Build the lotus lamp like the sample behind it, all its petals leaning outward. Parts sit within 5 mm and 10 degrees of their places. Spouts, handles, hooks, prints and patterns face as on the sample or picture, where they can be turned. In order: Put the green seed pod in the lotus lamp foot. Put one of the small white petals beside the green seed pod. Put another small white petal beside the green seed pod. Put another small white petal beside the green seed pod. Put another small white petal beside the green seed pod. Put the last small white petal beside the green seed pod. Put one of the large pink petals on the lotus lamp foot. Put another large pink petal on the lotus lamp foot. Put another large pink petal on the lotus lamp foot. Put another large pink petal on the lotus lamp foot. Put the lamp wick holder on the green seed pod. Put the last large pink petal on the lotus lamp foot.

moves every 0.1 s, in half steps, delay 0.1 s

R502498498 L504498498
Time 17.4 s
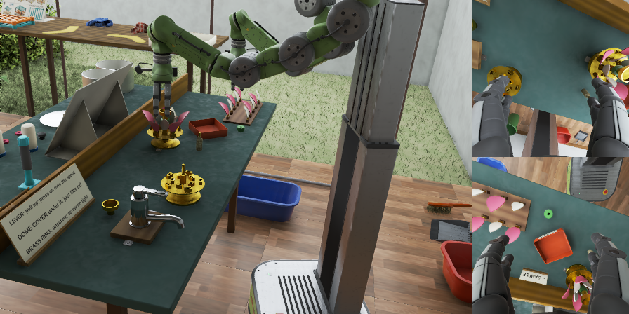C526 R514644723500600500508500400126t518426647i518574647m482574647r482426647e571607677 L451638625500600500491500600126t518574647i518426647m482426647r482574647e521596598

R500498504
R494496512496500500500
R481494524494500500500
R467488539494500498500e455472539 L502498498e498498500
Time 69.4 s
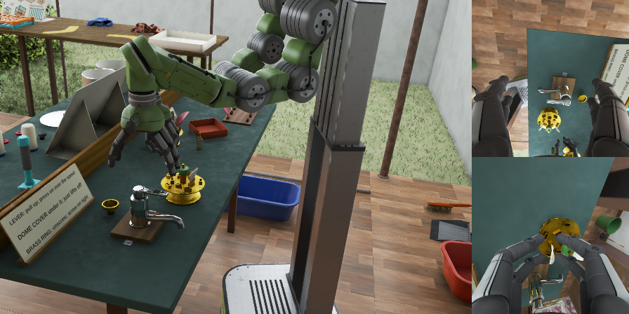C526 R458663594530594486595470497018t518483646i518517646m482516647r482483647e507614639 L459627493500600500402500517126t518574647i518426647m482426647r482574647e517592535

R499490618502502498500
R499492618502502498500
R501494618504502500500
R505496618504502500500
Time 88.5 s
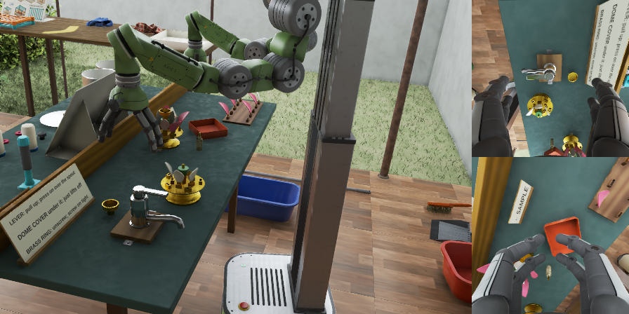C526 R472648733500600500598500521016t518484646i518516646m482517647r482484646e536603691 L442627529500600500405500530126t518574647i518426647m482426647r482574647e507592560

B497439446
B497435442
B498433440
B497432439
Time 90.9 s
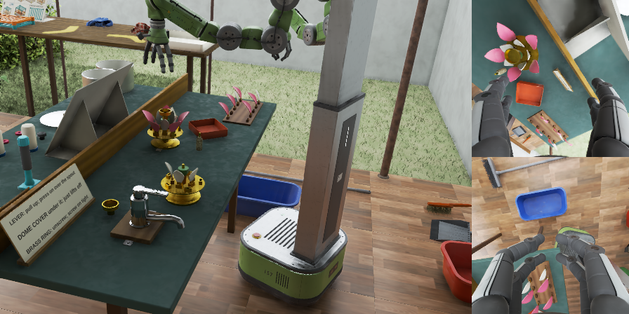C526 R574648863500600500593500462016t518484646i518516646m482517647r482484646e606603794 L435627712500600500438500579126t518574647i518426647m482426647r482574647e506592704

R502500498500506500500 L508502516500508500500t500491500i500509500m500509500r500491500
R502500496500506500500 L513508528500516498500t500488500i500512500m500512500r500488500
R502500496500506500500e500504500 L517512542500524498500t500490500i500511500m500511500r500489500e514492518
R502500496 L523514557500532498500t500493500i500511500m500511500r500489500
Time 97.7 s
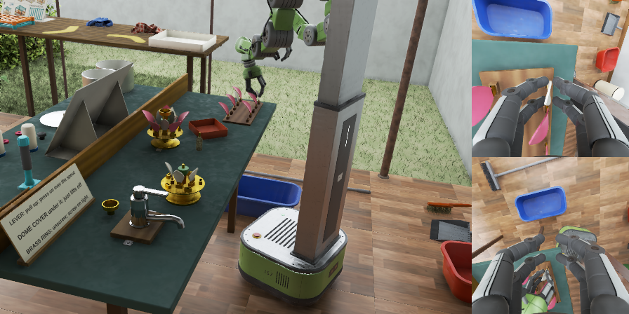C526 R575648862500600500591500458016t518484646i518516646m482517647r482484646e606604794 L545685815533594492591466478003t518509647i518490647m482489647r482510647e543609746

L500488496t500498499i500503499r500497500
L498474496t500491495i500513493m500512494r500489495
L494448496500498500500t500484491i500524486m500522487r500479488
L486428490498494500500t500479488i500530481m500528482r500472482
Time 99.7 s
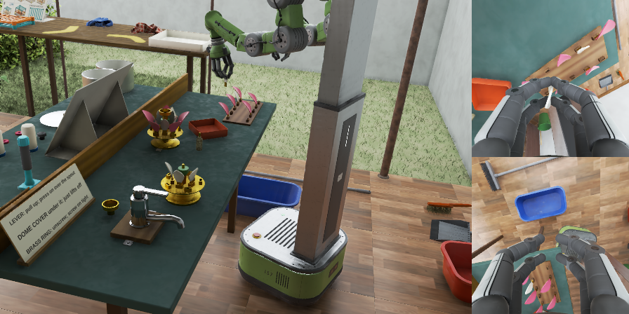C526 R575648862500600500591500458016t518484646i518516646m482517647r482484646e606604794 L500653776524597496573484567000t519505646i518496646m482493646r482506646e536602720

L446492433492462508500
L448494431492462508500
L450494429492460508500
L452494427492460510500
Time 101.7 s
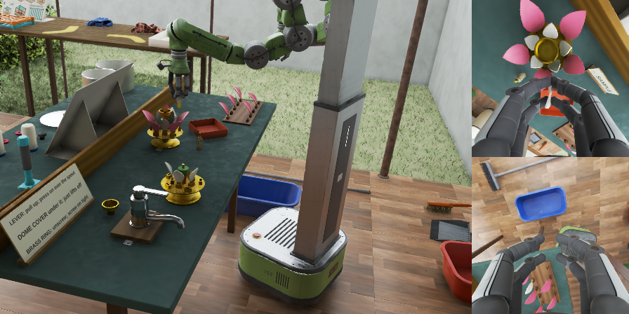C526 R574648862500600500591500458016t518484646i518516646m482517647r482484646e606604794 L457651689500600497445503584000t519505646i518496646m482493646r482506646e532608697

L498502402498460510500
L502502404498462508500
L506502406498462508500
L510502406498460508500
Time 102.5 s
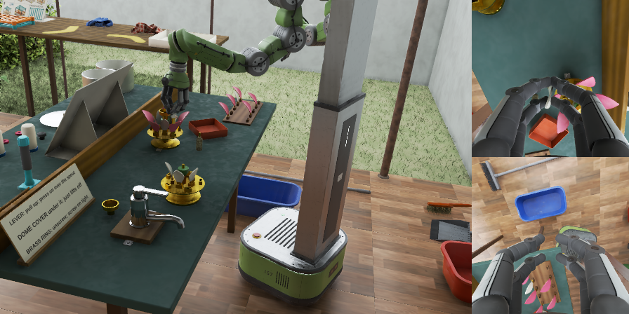C526 R574648862500600500591500458016t518484646i518516646m482517647r482484646e606604794 L458653650491599494409494541000t519505646i518496646m482493646r482506646e530612686

R502500500 L526504417500462508500
L530504419500460508500
L532502421500460510500
L536502421500460510500
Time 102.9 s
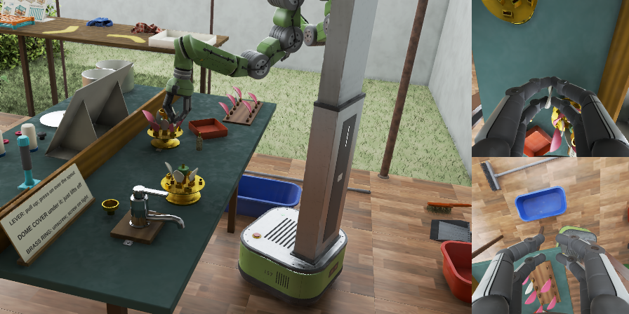C526 R574648862500600500591500458016t518484646i518516646m482517647r482484646e606604794 L462654632487599492402488514000t519505646i518496646m482493646r482506646e530613681

L538504421500462508500
L538504423502462508500
L538506423502460508500
L538508421502460510500
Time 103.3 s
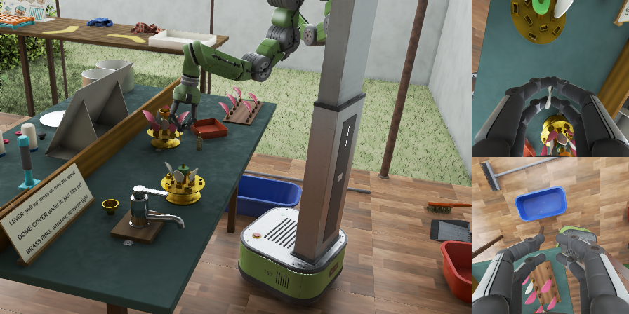C526 R574648862500600500591500458016t518484646i518516646m482517647r482484646e606604794 L468655616484598489403482487000t519505646i518496646m482493646r482506646e531614675

L540512421502460510500
L540514421502462510500
L536520423502462510500
L534526429502464508500
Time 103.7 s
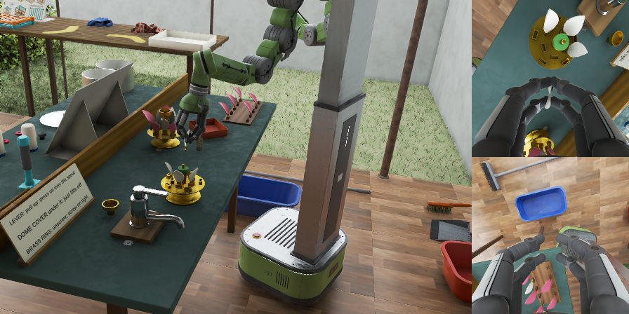C526 R574648862500600500591500458016t518484646i518516646m482517647r482484646e606604794 L475657599481597486412476459000t519505646i518496646m482493646r482506646e532614668

L527534439500470508500
L519538452500478506500
L509536472500488504500
L502528488500494502500
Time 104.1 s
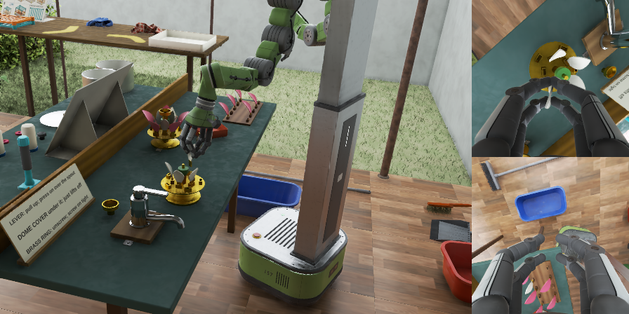C526 R574648862500600500591500458016t518484646i518516646m482517647r482484646e606604794 L480664586479596483424473441000t519505646i518496646m482493646r482506646e533614662

L500520498
L500514502
hold
hold
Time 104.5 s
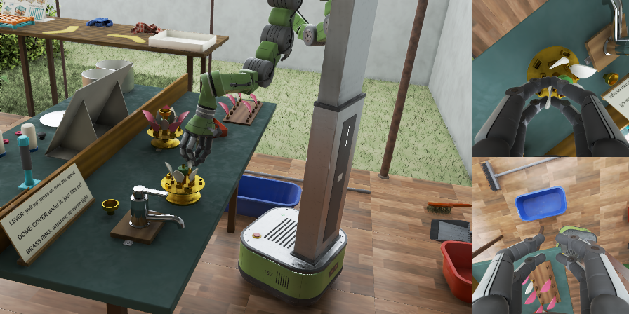C526 R574648862500600500591500458016t518484646i518516646m482517647r482484646e606604794 L480669584478596483426472439000t519505646i518496646m482493646r482506646e533615661

L502498500
hold
hold
L504498500502498502500
L506498500506496502500
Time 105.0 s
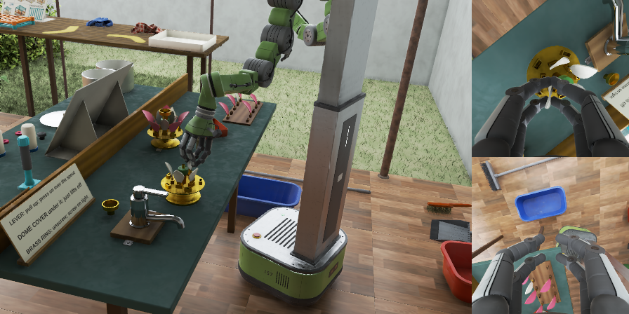C526 R574648862500600500591500458016t518484646i518516646m482517647r482484646e606604794 L480670584478596483426472439000t519505646i518496646m482493646r482506646e533615661

L508500498510492504500
L510500496514490506500
L510500496512492504500
L508498498508496504500
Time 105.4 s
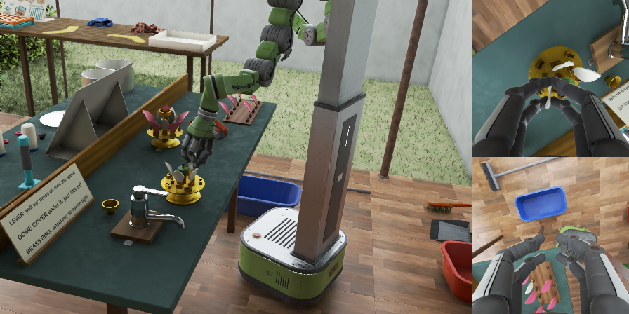C526 R574648862500600500591500458016t518484646i518516646m482517647r482484646e606604794 L482670584476596489430475433000t519505646i518496646m482493646r482506646e533614659

hold
hold
hold
hold
hold
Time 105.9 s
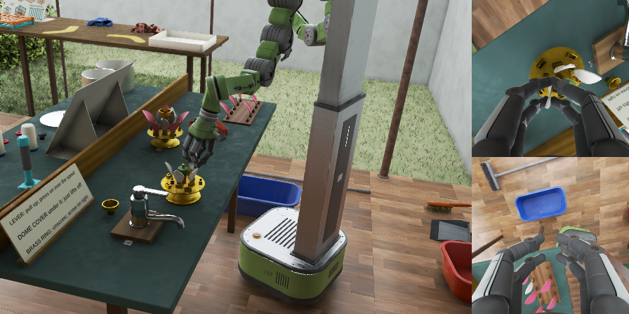C526 R574648862500600500591500458016t518484646i518516646m482517647r482484646e606604794 L482670584475596491431476432000t519505646i518496646m482493646r482506646e533613658

L504498502
L504498504
hold
hold
hold
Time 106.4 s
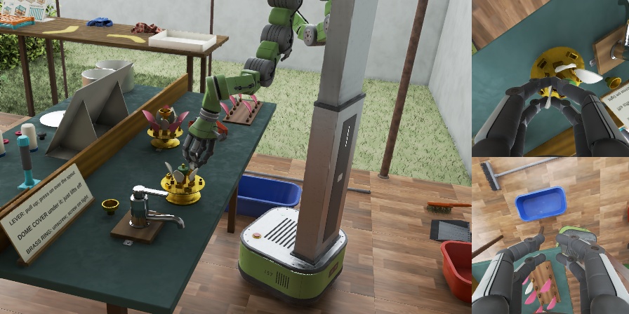C526 R574648862500600500591500458016t518484646i518516646m482517647r482484646e606604794 L482670584475596491431476432000t519505646i518496646m482493646r482506646e533613658

L502498500
L500500498500498498500
L500504498
L500506500500498498500
L502508502
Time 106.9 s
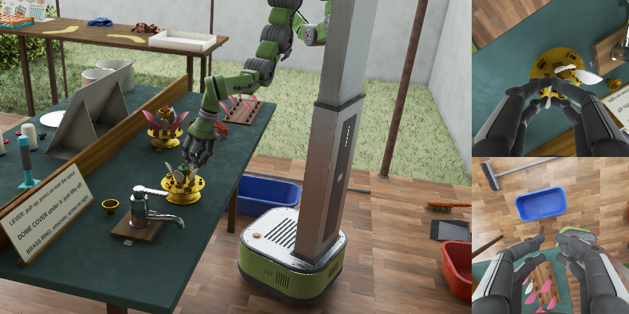C526 R574648862500600500591500458016t518484646i518516646m482517647r482484646e606604794 L482671584476597491431477431000t519505646i518496646m482493646r482506646e533613658

L502508502
L502508500
L502508500
L502508500
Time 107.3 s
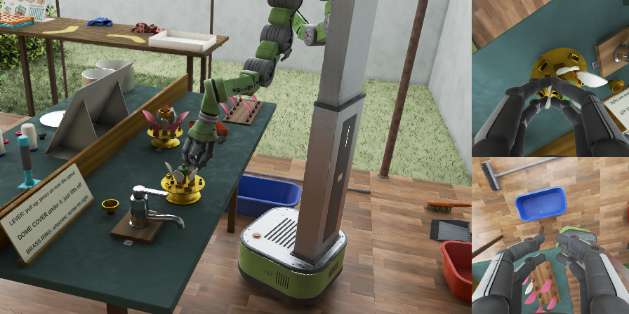C526 R574648862500600500591500458016t518484646i518516646m482517647r482484646e606604794 L482673584477597491432477431000t519505646i518496646m482493646r482506646e533613658

L502508502
L502506502
hold
hold
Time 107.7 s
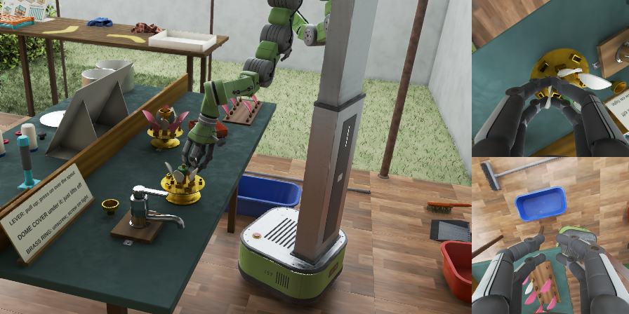C526 R574648862500600500591500458016t518484646i518516646m482517647r482484646e606604794 L482675584477597491432477431000t519505646i518496646m482493646r482506646e533614658

hold
L504498502496500504500t499483490i500524485m500525485r500476485
L506498504494500506500t499493495i500512493m500513492r500488493
Lt499506499i500495499m500497499r500503499
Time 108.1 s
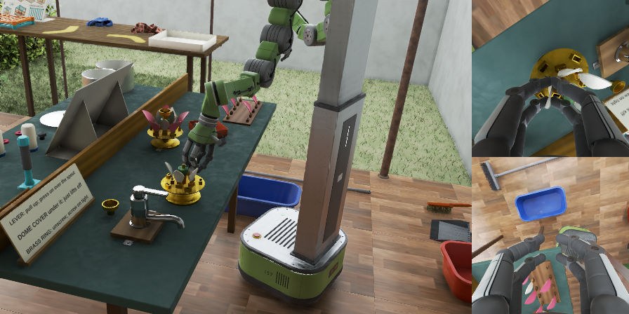C526 R574648862500600500591500458016t518484646i518516646m482517647r482484646e606604794 L482675584475596489432475431000t519506646i518496646m482493646r482506646e533614658

L504498502498500502500t499510501i500488501m500490501r500510501
Lt499509501m500489501r500510501
Lt500506501
Lm500497501r500503501
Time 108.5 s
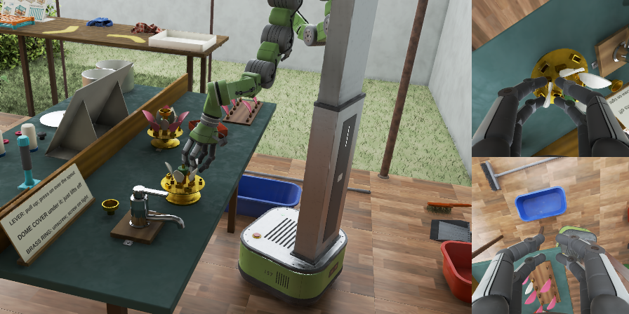C526 R574648862500600500591500458016t518484646i518516646m482517647r482484646e606604794 L483675584474596488432473432013t518515646i518486646m482484646r482515646e535616660

R504500500 L504492502
R506500502 L508484506m500501500
R506500502 L512470512
L516458520
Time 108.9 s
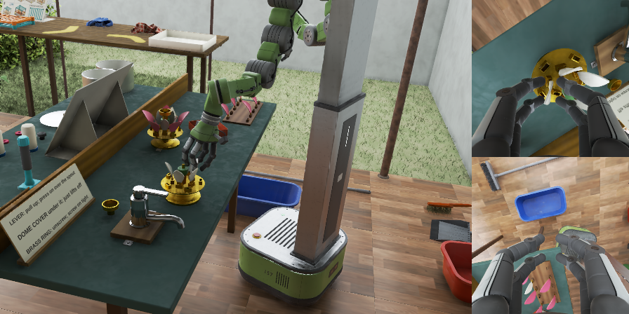C526 R575648862500600500591500458016t518484646i518516646m482517647r482484646e606604794 L483673585474596488432473432016t519517646i518484646m482483647r482517647e535616661

L513450536500504496500
L505454558498508494500
L492464582498510490500
L482472600498512486500
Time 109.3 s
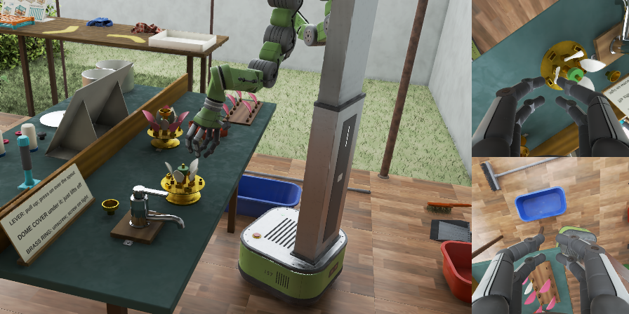C526 R575648862500600500591500458016t518484646i518516646m482517647r482484646e606604794 L485664593476596487429474434016t519517646i518484646m482483647r482517647e537617666

L474480609498516484500
L467488613498518484500
L467494613498518484500
L467496613498516484500
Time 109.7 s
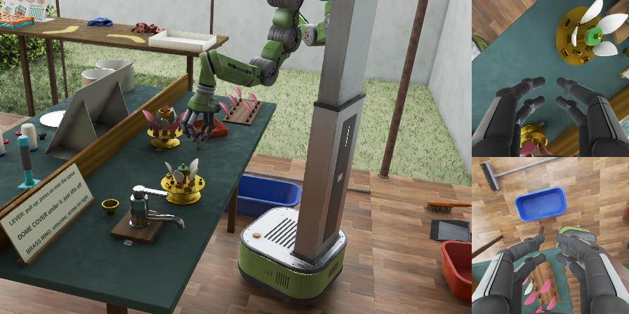C526 R575648862500600500591500458016t518484646i518516646m482517647r482484646e606604794 L480660615485598487420480443016t519517646i518484646m482483647r482517647e538619678

L469496613500516484500
L471498613500518486500
L475500613500518486500
L481502614502516486500
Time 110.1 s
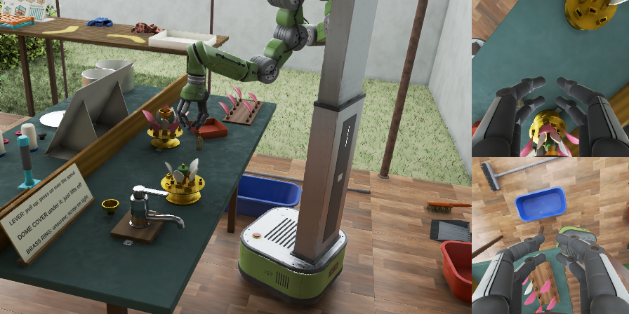C526 R575648862500600500591500458016t518484646i518516646m482517647r482484646e606604794 L475659639494599486413488453016t519517646i518484646m482483647r482517647e539619688

L483500614502516488500
L487502614504516488500
L491504614504516490500
L493504614504516490500
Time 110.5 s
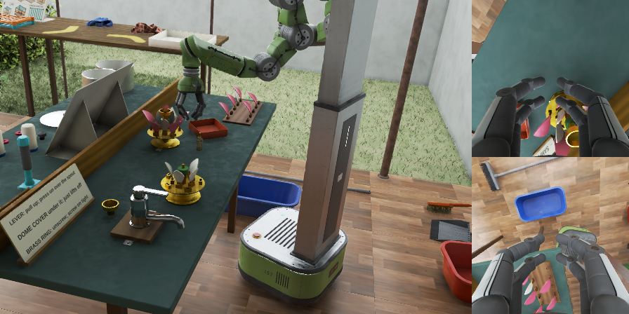C526 R575648862500600500591500458016t518484646i518516646m482517647r482484646e606604794 L472660662501599487407496463016t519517646i518484646m482483647r482517647e541618694

L495506614504516490500
L499506612504516490500
L503506612504516490500
L507506614506516490500
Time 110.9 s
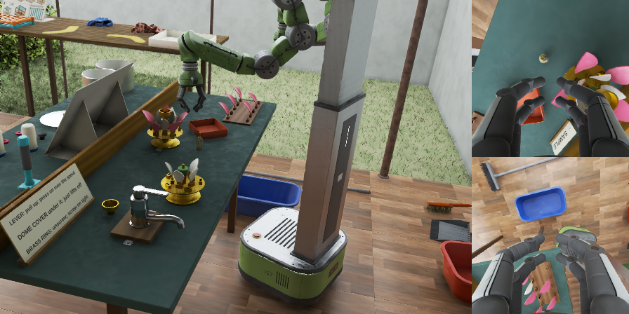C526 R575648862500600500591500458016t518484646i518516646m482517647r482484646e606604794 L472661686507599488404503474016t519517646i518484646m482483647r482517647e542617698

L509506612506514490500
L513508612506514492500
L517508612506514492500
L521508613506514492500
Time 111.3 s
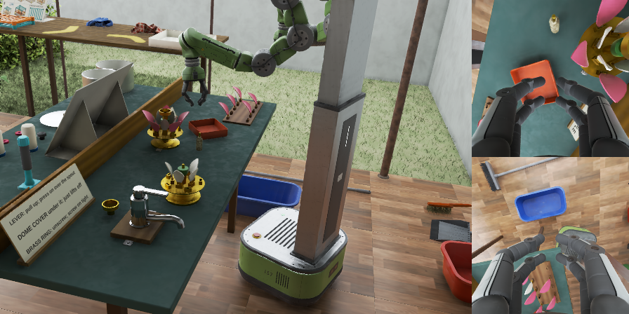C526 R575648862500600500591500458016t518484646i518516646m482517647r482484646e606604794 L474663709512599489402510484016t519517646i518484646m482483647r482517647e541615701

L525508613506514490500
L528508611506514492500
L532506609504512492500
L534506609504512492500
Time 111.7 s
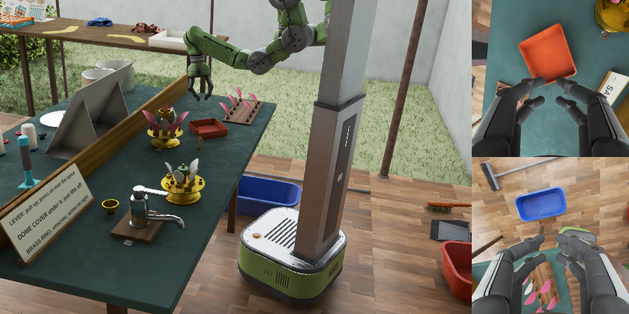C526 R575648862500600500591500458016t518484646i518516646m482517647r482484646e606604794 L480664732517598490401516494016t519517646i518484646m482483647r482517647e539615706

L536508607506512492500
L540508607506512492500
L542506607506510492500
L542506607506510490500
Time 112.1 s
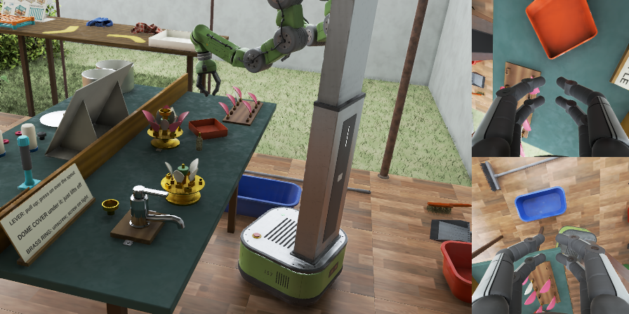C526 R575648862500600500591500458016t518484646i518516646m482517647r482484646e606604794 L488666754521597490402522503016t519517646i518484646m482483647r482517647e536616713

L544508605506510490500
L544508605506512492500
L546510603506510492500
L548512603506510492500
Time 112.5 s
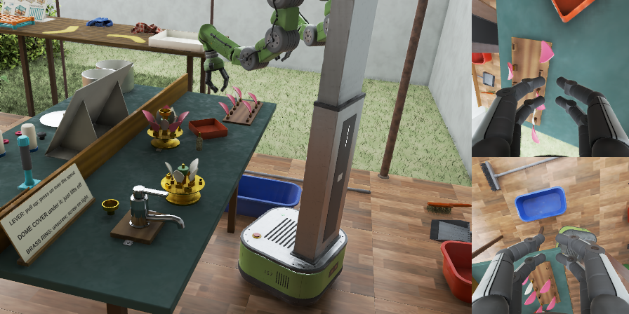C526 R575648862500600500591500458016t518484646i518516646m482517647r482484646e606604794 L498668776526596491405527512016t519517646i518484646m482483647r482517647e532617723

L550516601506510492500
R502498498 L550520597506510492500
L548528587506508492500
L544534571506506494500
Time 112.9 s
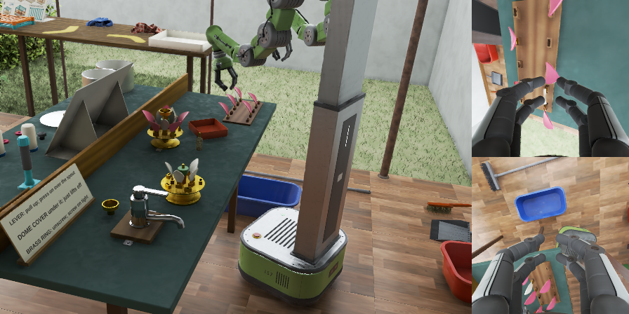C526 R575648862500600500591500458016t518484646i518516646m482517647r482484646e606604794 L509672796531594490407533519016t519517646i518484646m482483647r482517647e531617735

L539538547504504496500
L531540523504502498500
L522538506
L516532496
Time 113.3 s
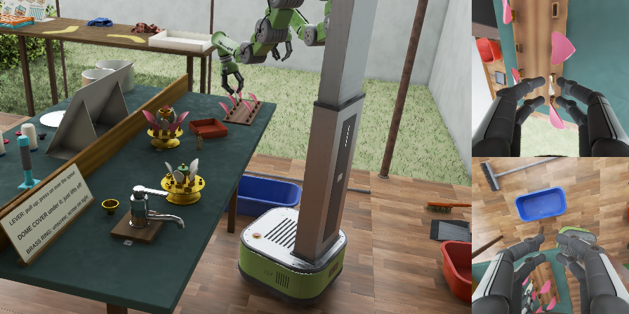C526 R575648862500600500591500458016t518484646i518516646m482517647r482484646e606604794 L516680805534594491409535522016t519517646i518484646m482483647r482517647e531616743

L510522494
L508514496
L504508498
hold
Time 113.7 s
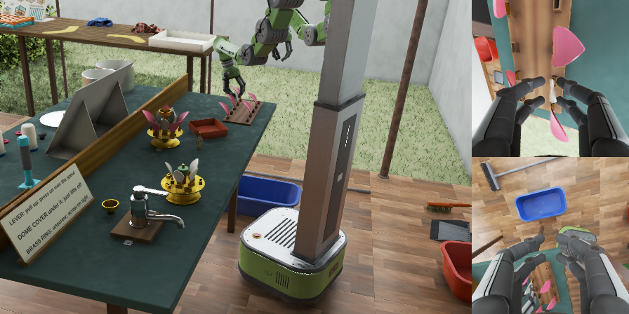C526 R575648862500600500591500458016t518484646i518516646m482517647r482484646e606604794 L519685805534594491409535522016t519517646i518484646m482483647r482517647e533617742

hold
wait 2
L500498496
L498498494
hold
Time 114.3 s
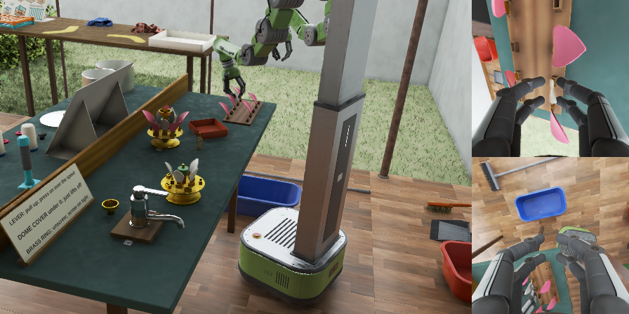C526 R575648862500600500591500458016t518484646i518516646m482517647r482484646e606604794 L518685805533594492409534522016t519517646i518484646m482483647r482517647e533617741

L500500494
hold
hold
L502498498t500498500i500502500m500502500r500497500
Lt500495500i500504500m500505500r500494500
